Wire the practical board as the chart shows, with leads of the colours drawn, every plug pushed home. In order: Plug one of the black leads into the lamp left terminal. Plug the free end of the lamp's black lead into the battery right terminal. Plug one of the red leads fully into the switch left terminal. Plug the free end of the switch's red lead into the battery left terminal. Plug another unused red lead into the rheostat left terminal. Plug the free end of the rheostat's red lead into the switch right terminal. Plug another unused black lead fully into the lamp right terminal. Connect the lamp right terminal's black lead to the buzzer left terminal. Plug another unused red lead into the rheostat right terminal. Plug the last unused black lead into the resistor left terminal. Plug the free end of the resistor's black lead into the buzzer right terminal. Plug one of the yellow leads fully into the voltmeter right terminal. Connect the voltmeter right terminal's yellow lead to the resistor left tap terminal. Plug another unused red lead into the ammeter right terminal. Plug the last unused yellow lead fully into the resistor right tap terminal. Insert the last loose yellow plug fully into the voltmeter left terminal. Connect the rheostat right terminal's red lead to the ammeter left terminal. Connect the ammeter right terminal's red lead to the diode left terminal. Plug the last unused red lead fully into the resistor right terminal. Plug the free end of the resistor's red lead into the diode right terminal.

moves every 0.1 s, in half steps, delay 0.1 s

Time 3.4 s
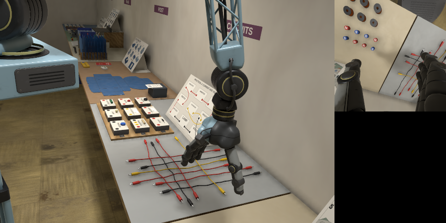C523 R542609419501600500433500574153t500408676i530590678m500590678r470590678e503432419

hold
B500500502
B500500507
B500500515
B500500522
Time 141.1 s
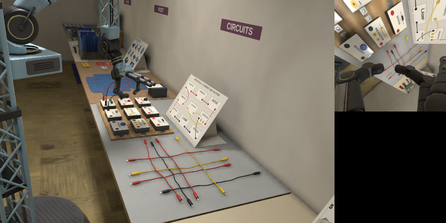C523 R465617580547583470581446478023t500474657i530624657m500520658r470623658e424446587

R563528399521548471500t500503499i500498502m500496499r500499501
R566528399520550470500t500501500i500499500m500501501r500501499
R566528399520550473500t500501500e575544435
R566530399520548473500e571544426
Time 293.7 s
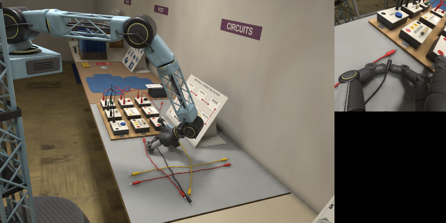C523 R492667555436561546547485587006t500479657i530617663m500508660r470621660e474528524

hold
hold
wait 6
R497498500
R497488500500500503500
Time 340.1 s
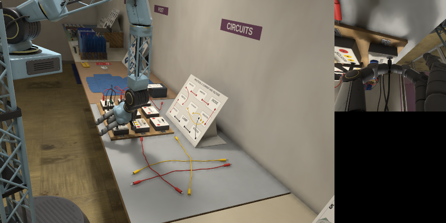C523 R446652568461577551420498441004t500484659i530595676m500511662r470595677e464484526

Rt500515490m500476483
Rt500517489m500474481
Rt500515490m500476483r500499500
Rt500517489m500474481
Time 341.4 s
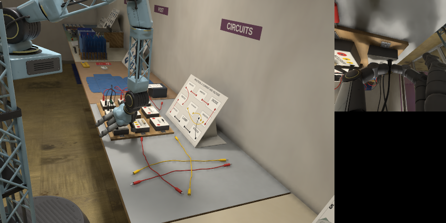C523 R446654569461577551420498441004t500484658i530594677m500511661r470594677e465486526

R499514502500500500500
hold
hold
hold
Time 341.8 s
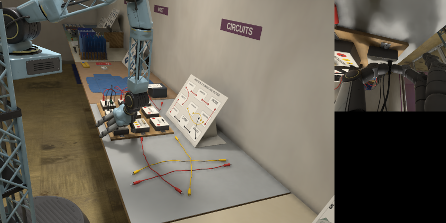C523 R446654568461577551420499441004t500484658i530594677m500511661r470594677e466487525

R499506502t500515491i500501500m500476484
R499504502t500506496m500489494
Rt500499500i500499500m500499500
Ri500499500m500501500
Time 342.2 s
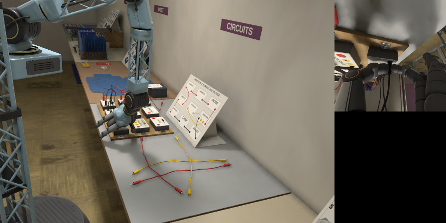C523 R446655568461577551420499441004t500484658i530594677m500511661r470594677e466487525

Rt500499500
Rt500498500m500502500
Rt500497500m500503500
R499498502t500494500i500508497m500508500r500507497
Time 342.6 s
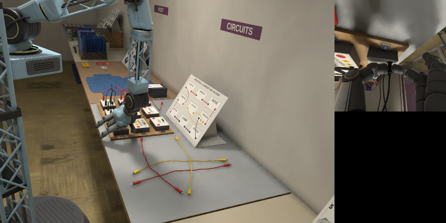C523 R446655569461577551420499441008t500482658i530594677m500513661r470594677e466487525

R503492497t500492500i500519490m500510499r500517491
R505486491t500490500i500519489m500511499r500520488
R510476485t500489500i500515490m500510499r500519487
R518466478t500488500i500512491m500510500r500515489
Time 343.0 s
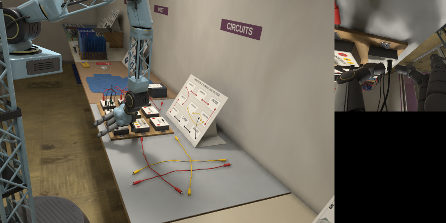C523 R447652567461577551420498441029t500473658i530613666m500525660r470613666e465484525

R523458472497502497500t500488504i500511491m500511502e478454495
R525452466492504494500t500488509m500511507r500506495e470440496
R526452462484508484500t500488513i500505496m500510511
R528452463477510478500t500490514m500507512r500502498
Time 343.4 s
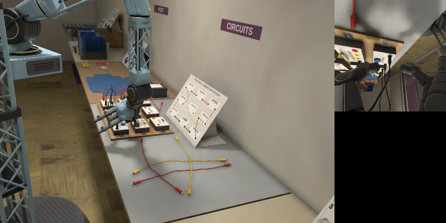C523 R452643560467582547418500443057t500458666i530624658m500539667r470623658e458472525

R525454466470514470500t500494509m500507509
R524458468466518466500t500499504
R516468472472516471500t500499501
R511476480481512479500t500501499m500501501
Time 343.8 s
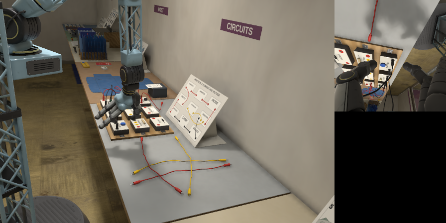C523 R457634553491595531412507452070t500452676i530625657m500546676r470624657e447455525

R510484485486510483500t500502499
R509484486486508486500t500501499
R509484486486508486500
R519482477480512481500e478496414
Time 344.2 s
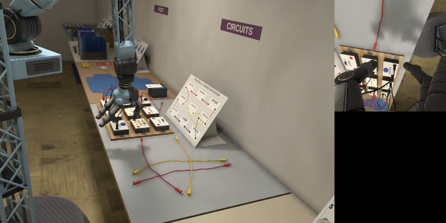C523 R460631550503598521410512457070t500453675i530625657m500546677r470624657e442451516

R532478459471518476500e477498418
R551478444465522476500e488498464
R564488439462522484500e504502514
R576500430460522495500e523510548
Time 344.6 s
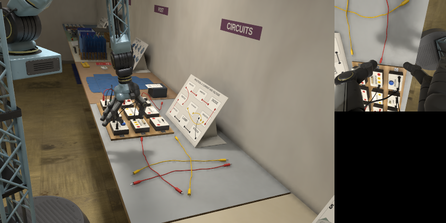C523 R470627538519598496407517467070t500453675i530625657m500546677r470624657e439450507

R579510423459524502500e534522562
R585512419456524503500e545536558
R589514418455524501500e552552550
R593514416453524500500e558564546
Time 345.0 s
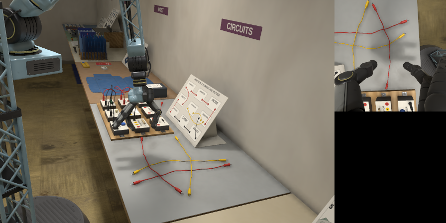C523 R487629520514593465402507480071t500452675i530625657m500546677r470624657e447457517

R594518414455524501500e559576541
R593520419459524502500e560584534
R592524420463522503500e556588536
R592526423471522507500
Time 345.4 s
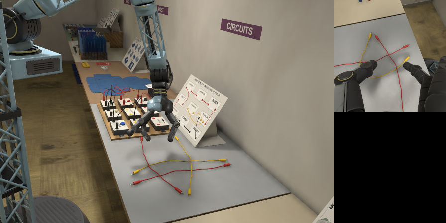C523 R505632502502579439400500496071t500452675i530625657m500546677r470624657e459473523

R593530429478522511500
R587530432483522512500
R581530437484518510500
R574528445487516510500e533608491
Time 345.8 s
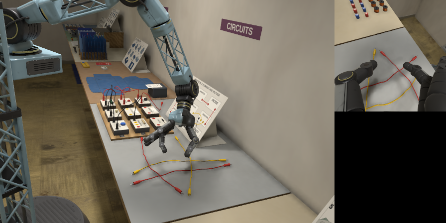C523 R522638487484570430401491513070t500452675i530625657m500546677r470624657e468495522

R568530449487516510500e529616490
R562536450488514508500
R550540461488510505500
R536536472490506502500
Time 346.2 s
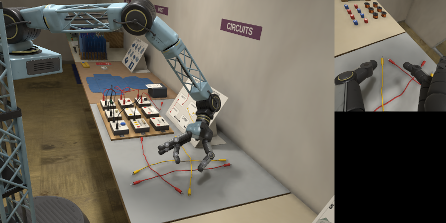C523 R535644477471563428405485526070t500452675i530625657m500546677r470624657e473520520

R520530485494502501500
R508522494
R503514500
hold
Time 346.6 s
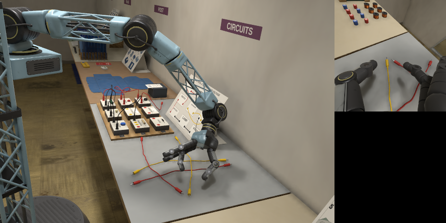C523 R537649475469561427405485527071t500452675i530625657m500546677r470624657e474529521

hold
hold
R498502499500500500500t500502496m500497496
R498506496t500506491m500493491
R496512492500502500500t500509487m500491487
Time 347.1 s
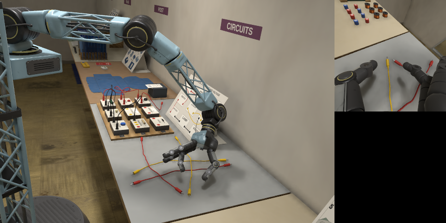C523 R537650475469561427405485527064t500455671i530625657m500542672r470624657e474529521

R496518489t500510487m500491488
R495522488500502500500t500509490m500491492
R495522488500502500500t500506495m500490497
R495520488500504500500t500503498m500491499
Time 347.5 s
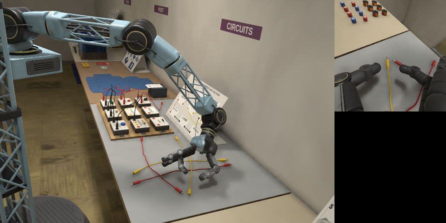C523 R536654472468561427405485529040t500467658i530625657m500530661r470624657e474534520

R495520488t500502500
R496522486500502500500t500503501m500495499
R496520486500502500500t500505502m500497500
R495522488500502500500t500506501
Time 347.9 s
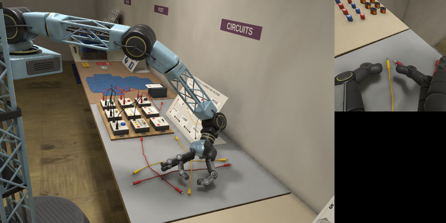C523 R535659469466561428406484531030t500470657i530625657m500523660r470624657e474539519

R495522488498502499500
R495522488498504499500t500500499m500498499
R495522488t500503498i500497502m500491496r500496504
R496524489t500501500i500500499m500500499r500501500
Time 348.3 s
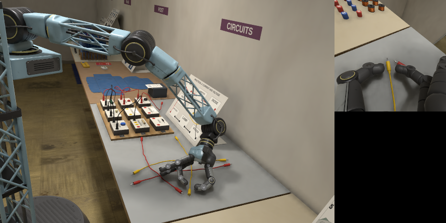C523 R534664467465560429407485533023t500474657i530624658m500520659r470624657e473544518

R498522493t500502499i500500499m500498499r500499501
R498518499t500501501i500503498m500505502r500501499
R500514500m500503502r500502498
R499514502502500501500r500503497
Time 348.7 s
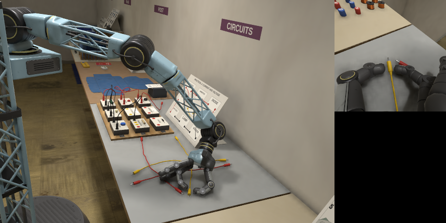C523 R534666466465561428407486533022t500476657i530625656m500521659r470624658e473547518

Rr500503497
Rt500499502
Rr500503497
Rt500498502r500503497
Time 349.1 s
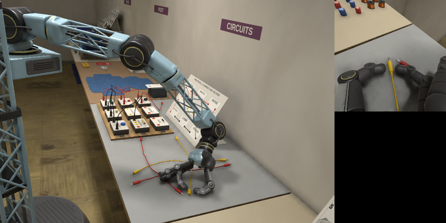C523 R534666466466561429407486533021t500477657i530625657m500522660r470625657e473547518

Rr500503497
Rt500500502m500498500r500500499
Rt500504501m500495500
Rm500495500r500499500
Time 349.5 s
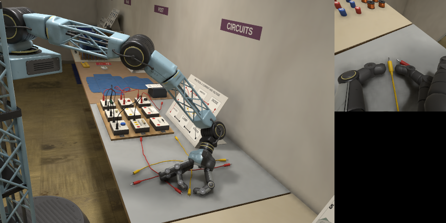C523 R535666466466561429407486533019t500478657i530625657m500520660r470624657e473547518

Rm500495500
Rt500504500m500495500
Rt500504500m500495500r500501499
Rt500504500m500495500
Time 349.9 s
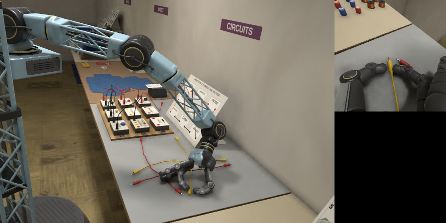C523 R535666466465561429407485533010t500481658i530625657m500514660r470623658e473547518

Rt500504500m500500499
Rt500504500m500501500
Rt500505500m500502500
hold
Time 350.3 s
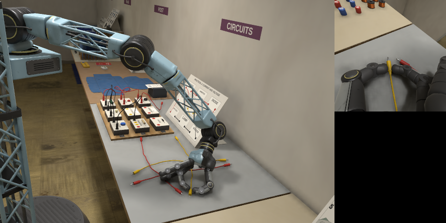C523 R535666466465561429407485533007t500484658i530625657m500513660r470623658e473547518

Rt500505500
Rt500505500
Rt500502499i500499501m500495498
Rt500508495i500496503m500485492r500498502
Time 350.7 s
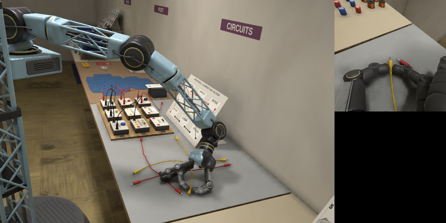C523 R535666466465561429407485533005t500487658i530625657m500514660r470623658e473547518

Rt500513491i500492507m500476485r500494505
Rt500515489i500493506m500474483r500491508
Ri500492506
Rt500516489i500492506
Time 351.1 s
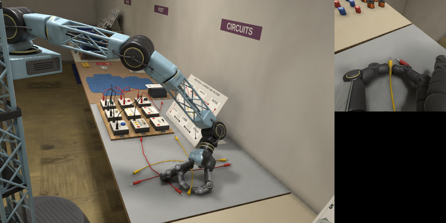C523 R534666466465561429407485533004t500486658i530617664m500513660r470621660e473548518

Ri500492506r500489509
Ri500492505r500489509
hold
hold
